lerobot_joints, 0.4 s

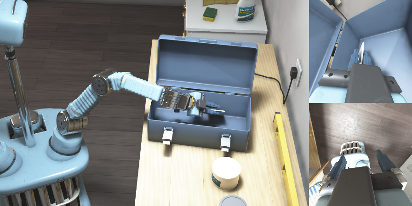R joints -22 9 1 71 -19 107 19, 425 -202 70, 0 0 -100, 0 -100 0, 94. L joints 14 15 -19 60 -64 57 20, 456 733 86, 11 88 -47, 69 -40 -60, 17. Torso joints 252. Camera 1745 -34 1440, -70 27 -67, 36 93 1
{"right_j1.pos": -22.4, "right_j2.pos": 8.9, "right_j3.pos": 0.9, "right_j4.pos": 71.0, "right_j5.pos": -19.4, "right_j6.pos": 107.4, "right_j7.pos": 18.6, "right_grip.pos": 100, "left_j1.pos": 14.4, "left_j2.pos": 15.2, "left_j3.pos": -19.1, "left_j4.pos": 59.7, "left_j5.pos": -64.2, "left_j6.pos": 56.9, "left_j7.pos": 20.1, "left_grip.pos": 18, "t1.pos": 252.3}

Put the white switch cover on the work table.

{"right_j1.pos": -22.4, "right_j2.pos": 8.8, "right_j3.pos": 0.9, "right_j4.pos": 71.0, "right_j5.pos": -19.4, "right_j6.pos": 107.4, "right_j7.pos": 18.6, "right_grip.pos": 100, "left_j1.pos": 14.4, "left_j2.pos": 15.3, "left_j3.pos": -19.1, "left_j4.pos": 59.9, "left_j5.pos": -64.2, "left_j6.pos": 56.9, "left_j7.pos": 20.2, "left_grip.pos": 9, "t1.pos": 252.4}
